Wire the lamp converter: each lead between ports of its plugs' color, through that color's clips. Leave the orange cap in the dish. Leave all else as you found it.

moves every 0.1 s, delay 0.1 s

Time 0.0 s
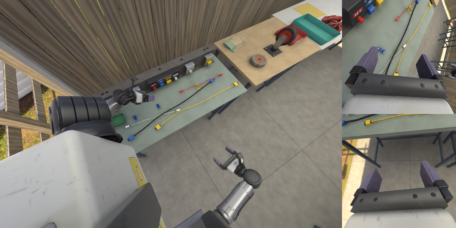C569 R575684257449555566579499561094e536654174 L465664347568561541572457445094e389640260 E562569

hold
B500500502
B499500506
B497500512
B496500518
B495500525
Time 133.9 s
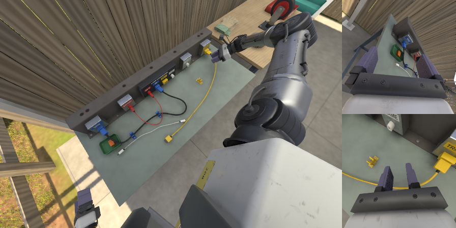C569 R574654411427569499498500600033e607569349 L408640216448524582550430551094e503658151 E443569

R498500473500480500500
R498500473499480500500
R499500473499480500500
R499500474500481500500
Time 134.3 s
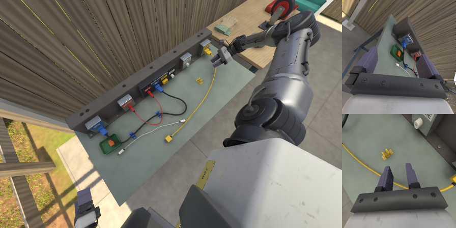C569 R573654399431569478470500595033e607567349 L408640216448524582550430551094e503658151 E443569

R499500474500481500500
R499500474500481499500
R500500475500480499500
R500501475500480500500
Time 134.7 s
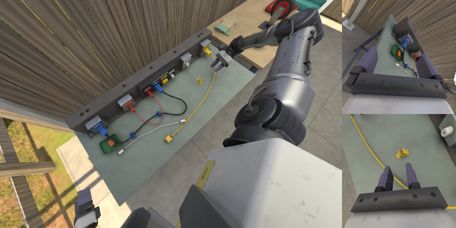C569 R573654390438569463448500585033e608565349 L408640216448524582550430551094e503658151 E443569

R500503474500481500500
R500507474500481500500
R500510475500481500500
R500515476500481500500
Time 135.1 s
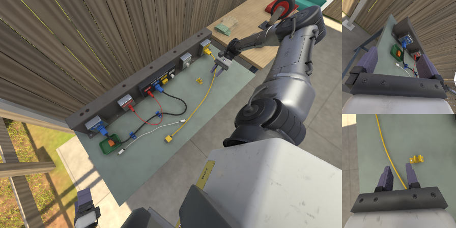C569 R573657378453569446424500565033e608565349 L408640216448524582550430551094e503658151 E443569

R500517477500482500500
R500518481500486500500
R500517487500490500500
R500514493500494500500
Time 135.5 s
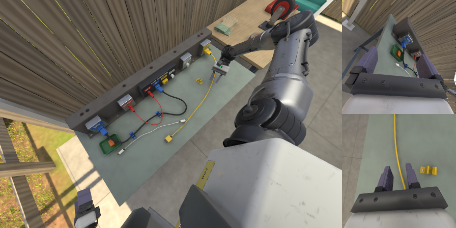C569 R573664371464569438413499550033e606569350 L408640216448524582550430551094e503658151 E443569

R500510497
hold
R501502500
hold
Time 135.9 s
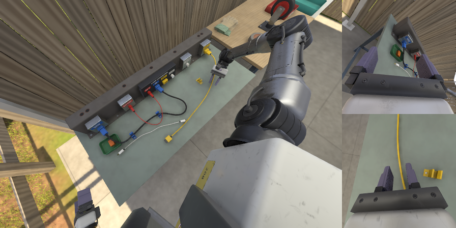C569 R573666371464569437413499549033e605571350 L408640216448524582550430551094e503658151 E443569

R500500500
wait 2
R499507498500498499500
R497514496500496499500
R496519494499496500500
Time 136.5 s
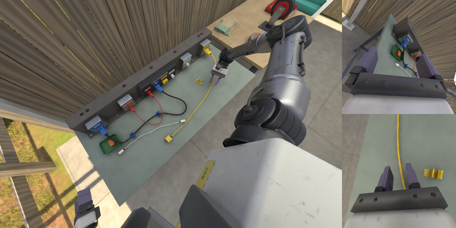C569 R573668370466570437412500548033e605573350 L408640216448524582550430551094e503658151 E443569

R497519494499497500500
R499517496
R500513498
R500507499
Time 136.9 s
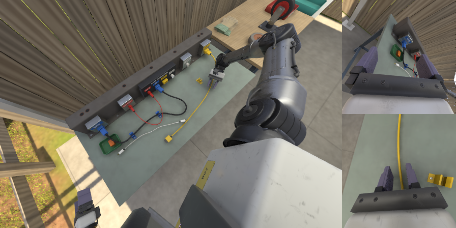C569 R572676368468569435410501544033e603579351 L408640216448524582550430551094e503658151 E443569

hold
R500501500
R500501500501500500493
hold
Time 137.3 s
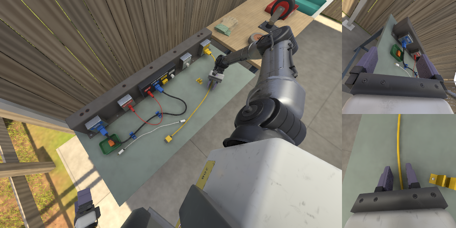C569 R572676368468569435410500544033e603579351 L408640216448524582550430551094e503658151 E443569

hold
hold
R500501500500500500493
hold
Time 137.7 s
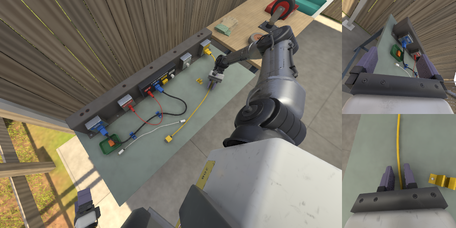C569 R571676368468569435410500544021e603579351 L408640216448524582550430551094e503658151 E443569

R500501499500500500493
hold
R500501499500500500495
hold
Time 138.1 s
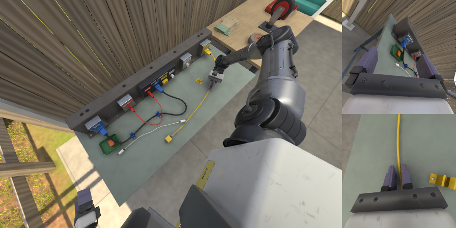C569 R572676368468569436410500544009e603579351 L408640216448524582550430551094e503658151 E443569

R500501499500500500497
hold
R500501499500500500497
hold
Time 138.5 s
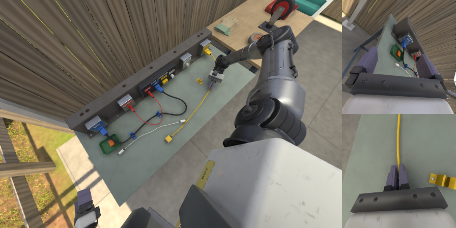C569 R572676368468569436410500544005e603579351 L408640216448524582550430551094e503658151 E443569

hold
R500501499500500500504
hold
hold
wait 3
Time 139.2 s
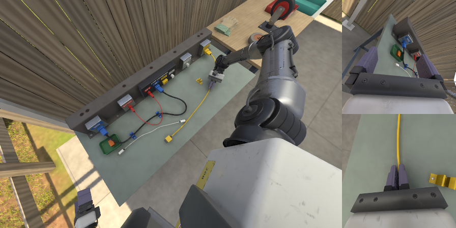C569 R572676368468570436410500544005e603579351 L408640216448524582550430551094e503658151 E443569

hold
R498494502499501500500
R497487505499503500500
R494484512498507501500
R491487519496511502500
R487491525495515503500
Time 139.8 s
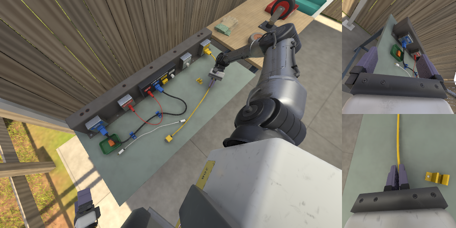C569 R570672372463568436414501550005e603578351 L408640216448524582550430551094e503658151 E443569

R484494529495518504500
R484496531495519504500
R485497531496519505500e488519503
R487498527497516504500e487515503
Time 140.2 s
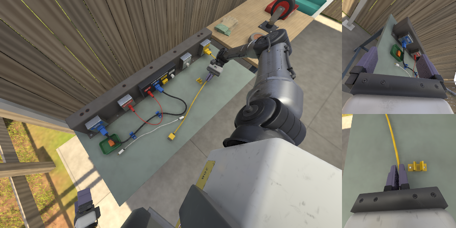C569 R563669385442560445431501573005e599586352 L408640216448524582550430551094e503658151 E443569

R490499521498513503500
R493501513498508502500
R497502507499504501500
R499501503
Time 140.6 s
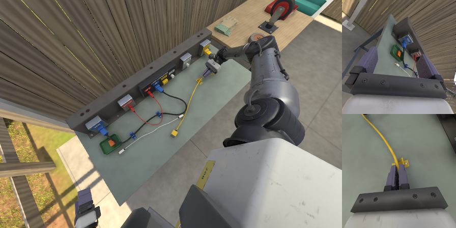C569 R560670391434556451441501581005e595590352 L408641216448524582550430551094e503658151 E443569

hold
hold
hold
hold
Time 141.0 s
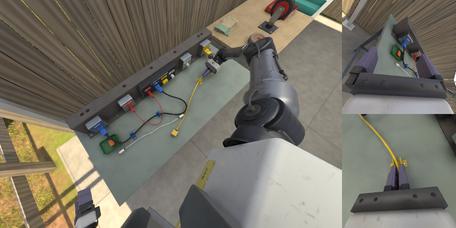C569 R560670392433556451441501581005e595590352 L408641216448524582550430551094e503658151 E443569

R501500501500504500500
R502501501500508500500
R504502501501510499500
R503505500502509497500
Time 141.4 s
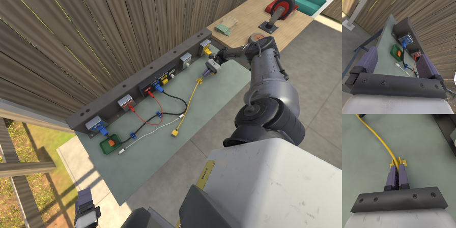C569 R561670392430557458449501586005e597588352 L408641216448524582550430551094e503658151 E443569

R501509500504505494500
R499512500505502492500
R499513500505501491500
R499512500504501492500
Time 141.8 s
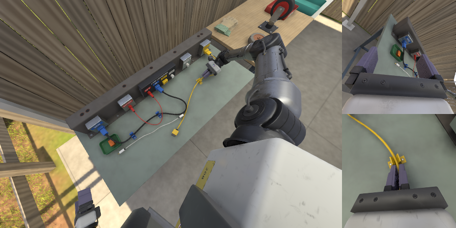C569 R561675392434566465453500588005e599585352 L408641216448524582550430551094e503658151 E443569

R500507500503500495500
R500503500
hold
hold
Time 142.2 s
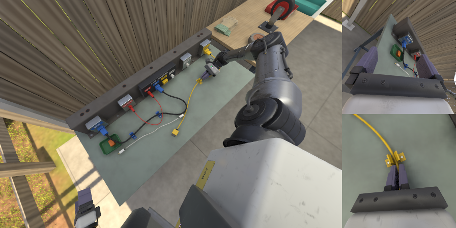C569 R561677392437570466453500588005e599585352 L408641216448524582550430551094e503658151 E443569

R500500500500500500529
hold
hold
hold
hold
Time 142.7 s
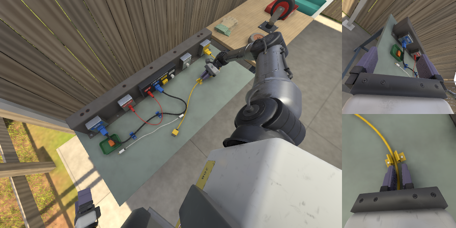C569 R561677392437570466453500588025e599585352 L408641216448524582550430551094e503658151 E443569

hold
hold
hold
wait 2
R501491501
